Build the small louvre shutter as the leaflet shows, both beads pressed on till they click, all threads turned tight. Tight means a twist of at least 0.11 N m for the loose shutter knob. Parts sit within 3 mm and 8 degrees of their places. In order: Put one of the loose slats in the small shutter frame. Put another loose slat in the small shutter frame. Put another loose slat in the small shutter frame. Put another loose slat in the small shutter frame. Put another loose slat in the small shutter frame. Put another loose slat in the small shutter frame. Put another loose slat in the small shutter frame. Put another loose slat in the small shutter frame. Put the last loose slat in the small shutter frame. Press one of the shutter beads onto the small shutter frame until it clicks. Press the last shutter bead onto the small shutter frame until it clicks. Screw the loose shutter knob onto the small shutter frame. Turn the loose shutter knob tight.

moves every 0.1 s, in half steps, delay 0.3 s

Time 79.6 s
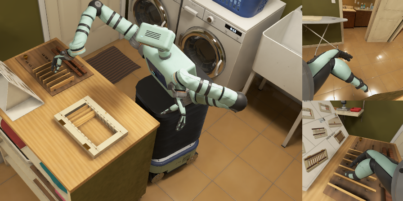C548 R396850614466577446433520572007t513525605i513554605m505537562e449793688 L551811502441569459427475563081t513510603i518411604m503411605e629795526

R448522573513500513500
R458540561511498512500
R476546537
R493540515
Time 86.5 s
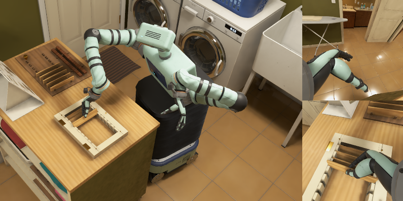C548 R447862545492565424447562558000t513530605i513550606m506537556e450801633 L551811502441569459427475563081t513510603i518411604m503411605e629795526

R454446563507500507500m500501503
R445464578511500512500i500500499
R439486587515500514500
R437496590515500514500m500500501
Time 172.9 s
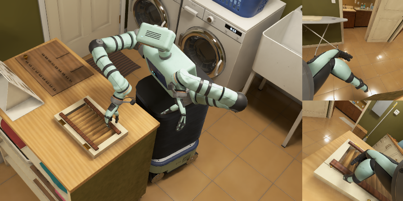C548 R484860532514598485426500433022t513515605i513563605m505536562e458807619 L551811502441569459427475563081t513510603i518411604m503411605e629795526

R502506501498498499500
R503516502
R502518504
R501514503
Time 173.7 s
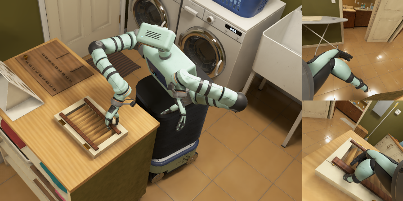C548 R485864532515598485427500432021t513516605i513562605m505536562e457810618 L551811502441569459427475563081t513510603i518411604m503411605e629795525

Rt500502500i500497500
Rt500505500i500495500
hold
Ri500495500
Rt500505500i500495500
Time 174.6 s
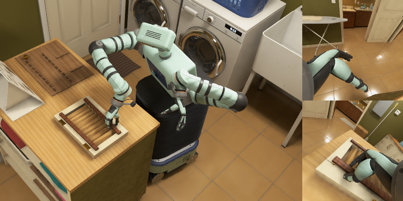C548 R485864532514598485427500432016t513518605i513556606m505536562e457810618 L551811502441569459427475563081t513510603i518411604m503411605e629795525

Rt499508499i500500499
Rt499509499
hold
Rt499507499i500501500
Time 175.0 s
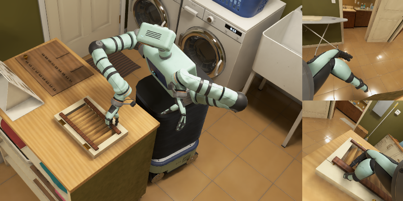C548 R485864532514598485427500432013t513520605i513554606m505536562e457810618 L551811502441569459427475563081t513510603i518411604m503411605e629795525

Rt499507499
Rt499507499
hold
Rt499503499i500499500
Rt500507498i501494499m500500499
Rt500511496i501490497m500500497
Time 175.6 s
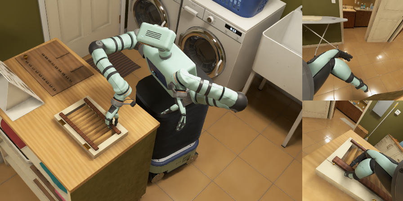C548 R485864532514598485427500432008t513525605i513556605m505536562e457810618 L551811502441569459427475563081t513510603i518411604m503411605e629795525

Rt500513496i501489497
Rm500500497
Rm500500497
hold
Rm500500497
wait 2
R499500502m500500498
R499498502
R499494502
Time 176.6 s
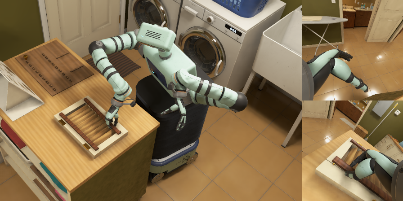C548 R485864532514598484427500432006t513526604i513554605m506537556e457810618 L551811502441569459427475563081t513510603i518411604m503411605e629795525

R501490503m500501498
R502488504t500508498i501494498
R505490508500496500500t500505499i501497499m500501500
R508494510500494500500m500500502
R510496511500494500500i501496499
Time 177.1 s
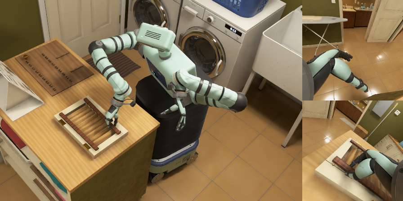C548 R485863532514598484427500432006t513527604i513554605m506537553e457810618 L551811502441569459427475563081t513510603i518411604m503411605e629795525

R508496510500496500500
hold
R502498504500498500500
hold
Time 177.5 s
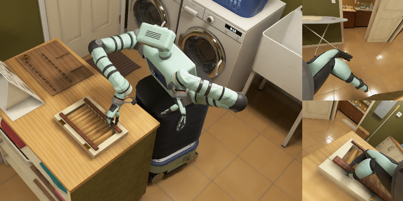C548 R486862533515598485429500429007t513527605i513555605m506537555e457809619 L551811502441569459427475563081t513510603i518411604m503411605e629795525

hold
hold
R501496503
R501494503
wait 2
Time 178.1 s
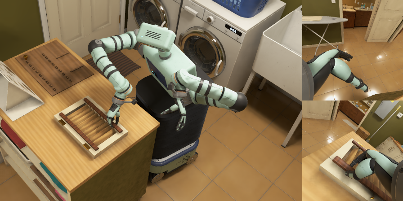C548 R487862533515598485430500428007t513527605i513555605m506537555e456809619 L551811502441569459427475563081t513510603i518411604m503411605e629795525

hold
R502496504
R504496505498498499500
R504498505
R501502503
R501502503
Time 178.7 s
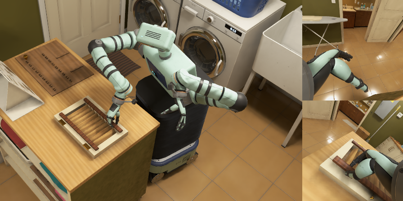C548 R487862534515598485430500428007t513527605i513555605m506537555e456808620 L551811502441569459427475563081t513510603i518411604m503411605e629795525

R501502503
R501502503
R501500503
R501498503
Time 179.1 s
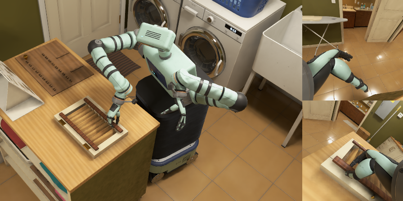C548 R487862534515598485431500428007t513527605i513555605m506537555e456809620 L551811502441569459427475563081t513510603i518411604m503411605e629795525

Rt501504499i500495499m500500501
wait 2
Rt500502499i500497499
Rt499500500i501500500m500500499
Rt500499500i501501500
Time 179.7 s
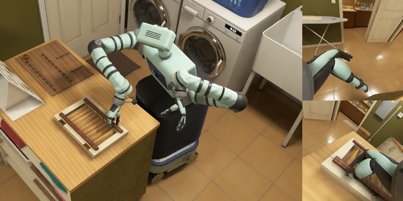C548 R487863534515598485431500428008t513526605i513555605m506537555e456810620 L551811502441569459427475563081t513510603i518411604m503411605e629795525

Rt500499500i500502500
Rt500498500i500503500
Rt500497500i500503500
Rt500495500i500503500m500500502
Rt500495500i500501500m500499504
Rm500500505
Rm500500505
hold
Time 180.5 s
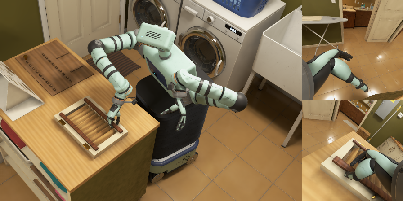C548 R487863534515598485431500428013t513523605i513559605m506537555e456810620 L551811502441569459427475563081t513510603i518411604m503411605e629795525

Rm500500503
R501486503
R501472503
R491468511503506502500
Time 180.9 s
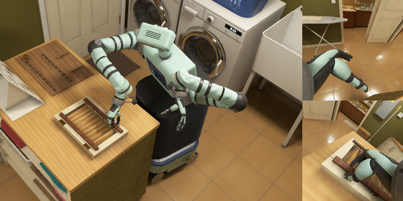C548 R487863534515598485431500428016t513519605i513560605m506537561e456810620 L551811502441569459427475563081t513510603i518411604m503411605e629795525

R475476527508516505500e500482507
R463486538512524508500e501476510
R455494545513528509500e502472511
R455496547514528511500e502474511
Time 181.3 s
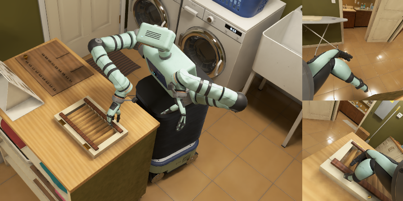C548 R486859534514598486429500429016t513519605i513560605m506537562e456806620 L551811502441569459427475563081t513510603i518411604m503411605e629795525

R456496546514528511500
R461498539513524509500
R471496531512518508500
R483496520507512504500
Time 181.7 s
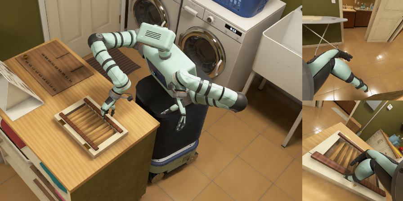C548 R477858543506600493417501444016t513519605i513560605m506537562e456801624 L551811502441569459427475563081t513510603i518411604m503411605e629795525

R492496509503506502500
hold
hold
hold
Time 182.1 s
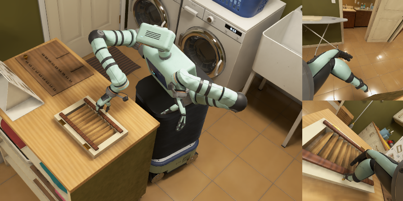C548 R470858550500600500410500456016t513519605i513560605m506537562e457797625 L551811502441569459427475563081t513510603i518411604m503411605e629795526

R502500504t500506500i500496500
R502502504
R502502504i500496500
R501500503t500505500i500496500
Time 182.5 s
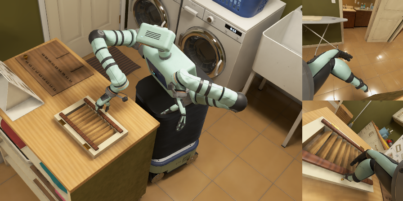C548 R470858550500600501410500457016t513519605i513559605m506537562e457797625 L551811502441569459427475563081t513510603i518411604m503411605e629795526

R501500503t500505500i500496500
R501500503t500505500i500496500
R501500503t500505500i500496500
R501500503t499505500i500496500
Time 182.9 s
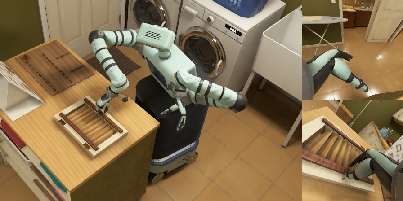C548 R470859550500600501410500457007t513526605i513554605m506537562e457797625 L551811502441569459427475563081t513510603i518411604m503411605e629795526

R501502503t499505500i500495500
R502502501t500505500i501495500
R502502501t500504500i500495500
R501504503i501495500
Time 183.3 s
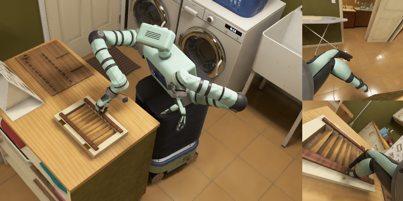C548 R470860550500600501410500457000t513532605i513550605m506537562e457798625 L551811502441569459427475563081t513510603i518411604m503411605e629795526

R501510503t500503499i500498499
R501516503t500508497i501493497m500500498
R498526503t501506498i501494498m500500497
R496532502500500500500i501494498
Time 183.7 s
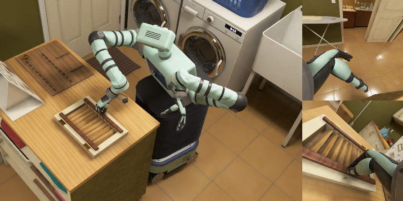C548 R470861550500600500410500457000t512535605i514546606m506537562e457798624 L551811502441569459427475563081t513510603i518411604m503411605e629795526

R496530502t501506498m500500497
R495528504
R493516503
R496502502i501494498
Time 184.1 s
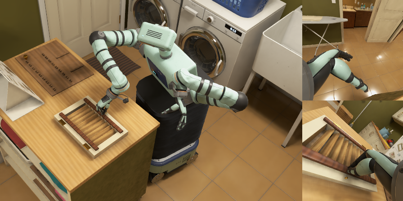C548 R471861550500600499410499457000t511537604i514544606m506537560e456799624 L552811503441569458427475563081t513510603i518411604m503411605e629795525

R498488503i501495498m500500499
R500476504t501505499i500497499m499500500
R502474504t501503499i500501500m500500502
R504486505m500500503
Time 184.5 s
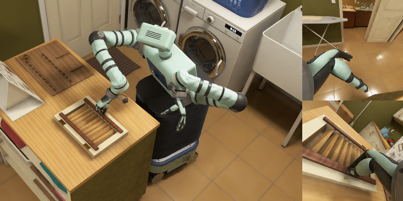C548 R470861550500600500410500457000t511535605i514542605m506537558e456799624 L550812502441569459427475563081t513510603i518411604m503411605e628795525

Rt501503499m500500503
Rt501506498i500497499
Rt501507498i500496499
Rt501505499i500498500m500500499
